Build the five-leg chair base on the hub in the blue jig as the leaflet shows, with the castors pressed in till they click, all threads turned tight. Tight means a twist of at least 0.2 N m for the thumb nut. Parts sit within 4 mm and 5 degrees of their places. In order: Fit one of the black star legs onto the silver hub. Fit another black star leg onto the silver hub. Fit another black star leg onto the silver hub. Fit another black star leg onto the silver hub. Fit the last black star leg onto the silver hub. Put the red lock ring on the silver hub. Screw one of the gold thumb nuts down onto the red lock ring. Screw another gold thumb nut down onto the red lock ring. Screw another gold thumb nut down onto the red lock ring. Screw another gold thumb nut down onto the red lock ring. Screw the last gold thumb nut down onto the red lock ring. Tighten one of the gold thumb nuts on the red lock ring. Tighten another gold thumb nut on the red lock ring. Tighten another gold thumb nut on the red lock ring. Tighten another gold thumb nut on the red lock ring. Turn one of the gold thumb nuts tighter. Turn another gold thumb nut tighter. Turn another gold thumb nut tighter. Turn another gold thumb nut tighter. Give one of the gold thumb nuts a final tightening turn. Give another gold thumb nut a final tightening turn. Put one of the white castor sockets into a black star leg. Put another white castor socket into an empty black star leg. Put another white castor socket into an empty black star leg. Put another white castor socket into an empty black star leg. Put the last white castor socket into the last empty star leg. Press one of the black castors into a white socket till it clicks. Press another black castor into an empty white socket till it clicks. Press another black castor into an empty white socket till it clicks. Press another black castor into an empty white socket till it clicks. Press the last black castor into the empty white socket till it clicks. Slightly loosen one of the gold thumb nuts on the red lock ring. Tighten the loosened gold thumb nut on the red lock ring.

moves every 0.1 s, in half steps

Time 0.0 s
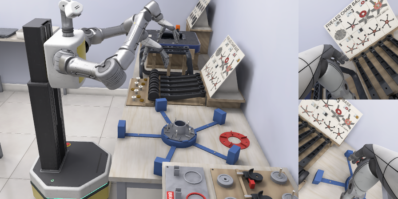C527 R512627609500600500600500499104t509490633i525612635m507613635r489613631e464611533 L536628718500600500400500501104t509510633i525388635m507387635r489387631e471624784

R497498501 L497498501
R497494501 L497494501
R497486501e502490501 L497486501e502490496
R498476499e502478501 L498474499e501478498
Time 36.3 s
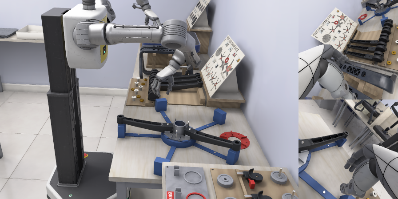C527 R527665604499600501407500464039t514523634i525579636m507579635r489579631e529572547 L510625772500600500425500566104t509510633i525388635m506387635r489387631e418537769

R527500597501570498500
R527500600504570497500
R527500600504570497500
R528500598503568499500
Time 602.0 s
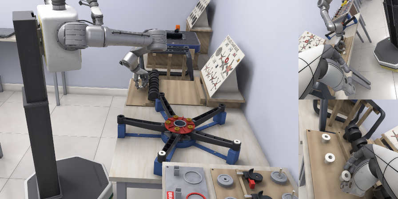C527 R494693684500600500573500568030t515527634i526574635m507574635r489543571e513595603 L411625779500600500447500585004t517464622i519434624m507453580r489457571e335551752

Rt500503500i500495500m500495500
Ri500495500
Rt500503500i500495500m500495500
Rt500503500i500495500m500495500
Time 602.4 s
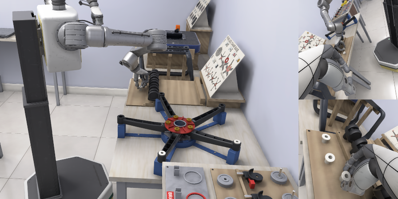C527 R494693684500600500573500568023t515529634i526568635m507569635r489543571e513595603 L411625779500600500447500585004t517464622i519434624m507453580r489457571e335551752

Rt500499500i499500500
Rt500504499i499498499m500499499
Rt501514497i499494498m499496498r500500498
Rt502523493i499489496m499492496r500500497
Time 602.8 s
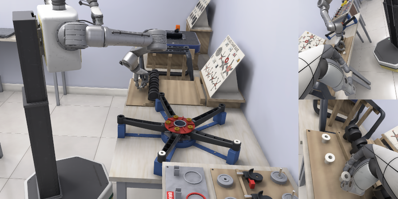C527 R494693684500600500573500568021t515530634i526567635m507567635r489543571e513595603 L411625779500600500447500585004t517464622i519434624m507453580r489457571e335551752

R498494499t501518495i499491497m499493497r500500497
R498476499t501517495i498489497m500492497r500500497
R499452497t501516496r500500497
R499426497t501516496r500500497
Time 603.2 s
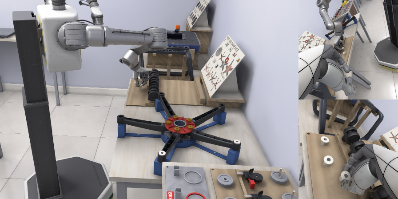C527 R494689684500600500573500568019t516532634i526567636m507566634r489543567e514591602 L411625779500600500447500585004t517464622i519434624m507453580r489457571e335551752

R499406497t501518494r500500497
R502398496t501521493i498488496m500492497r500501497
R508402490499502502500t502524492i498487496m500491497r500501497
R533422470499506502500t502524492i498486495m499490496r500501497
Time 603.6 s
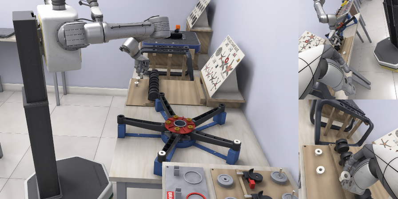C527 R495668684500600501574500568018t516532634i526567636m507566635r489544563e515576599 L411625779500600500447500585004t517464622i519434624m507453580r489457571e335551752

R559446450498510504500t502524492r500501498
R577470435498514504500t501524492i497486495
R586488426500516504500t501524492r500502499
R586498426500516504500t501517495i497490497m500494498
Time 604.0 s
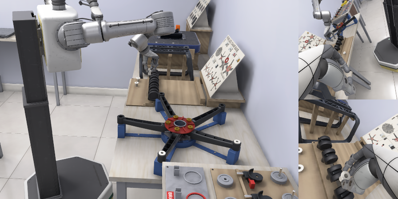C527 R511661671498600500580502561018t516532634i526567636m506565635r489546561e519569583 L411625779500600500447500585004t517464622i519434624m507453580r489457571e335551752

R588500427500516504500t500517495
R588498427500516504500t501519494i498488496m500493497
R586498426500516504500t500517495i499489496m500494497
R586498426498516504500t500519494i498488496m500493497
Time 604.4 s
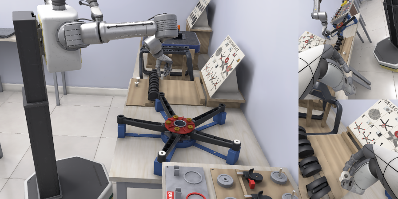C527 R530661656494600501586505551018t515532634i526567636m506566635r489547560e521569566 L411625779500600500447500585004t517464622i519434624m507453580r489457571e335551752

R586498426499516502500t500517495i498490497m500494498
R585500428501516503500t500517495
R586500426503516504500t500517495m500494497
R586498426501516503500t500516495
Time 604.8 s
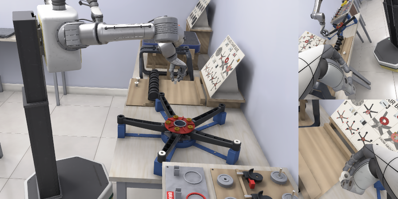C527 R548661641491600501591507540019t516532634i526567636m506566635r489547560e520569552 L411625779500600500447500585004t517464622i519434624m507453580r489457571e335551752

R586498426501516503500t500516495
R585498428503516504500t499516495
R586498426501516503500t499516495
R586500426501516503500t499516495
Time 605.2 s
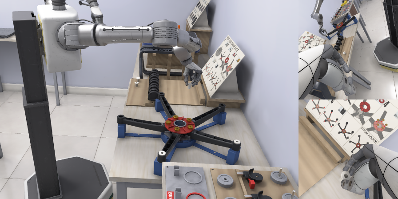C527 R565661628489599503595510531019t515532634i526567636m507566635r489547560e519571543 L411625779500600500447500585004t517464622i519434624m507453580r489457571e335551752

R585498428503516504500t499517495m500494498
R586498426504516502500t499517495
R586498426502516501500t499517495
R584500425502516501500t499518494i498488496m500493497
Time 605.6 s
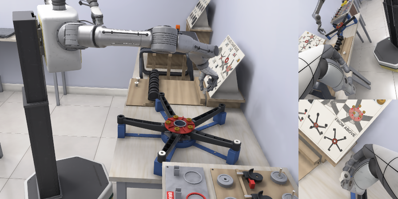C527 R586661611486599505598513518019t515532634i526567636m507566635r489547560e518576539 L411625779500600500447500585004t517464622i519434624m507453580r489457571e335551752

R582500429502514501500t499520494i498487496m500492497
R574500436502514501500t500523492i498486495m500491496
R563500448502512501500t500524492m499490496
R543504464500508500500t500524492i498486495
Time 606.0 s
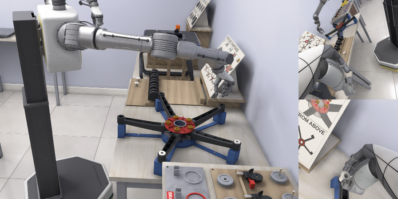C527 R603661597484598508599515508018t516532634i526567636m507566635r489547560e518583540 L411625779500600500447500585004t517464622i519434624m507453580r489457571e335551752

R524508477501504498500t500524492
R509506489501502498500t500524492m500491496
Rt498517495i498490497m500495498
Rt498516495
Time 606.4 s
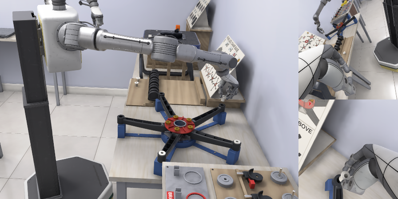C527 R606663594485598509599515506018t515532634i527567636m507565635r489547560e519585542 L411625779500600500447500585004t517464622i519434624m507453580r489457571e335551752

R498498499t498517495
R498500499t498517495
R498510499t498517495
R498518499t498516495
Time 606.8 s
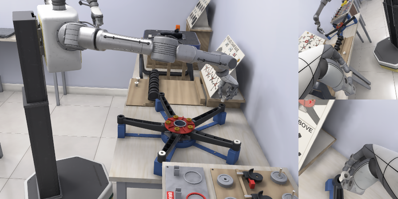C527 R606664595485598509599515506018t515532634i526567636m507566635r489547560e519586542 L411625779500600500447500585004t517464622i519434624m507453580r489457571e335551752

R496520500t498516495
R496518500t498516495
R496516498t498516495
R496510498t498516495
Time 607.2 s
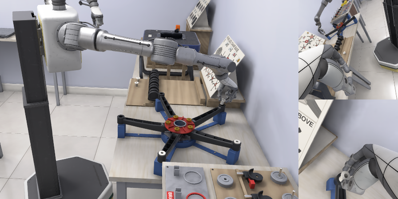C527 R606668595485598509599515506018t515532634i526567636m507566635r489547560e519588543 L411625779500600500447500585004t517464622i519434624m507453580r489457571e335551752

R499506497t498516495
Rt498516495
R502500496t498516495
R502500496t498517495
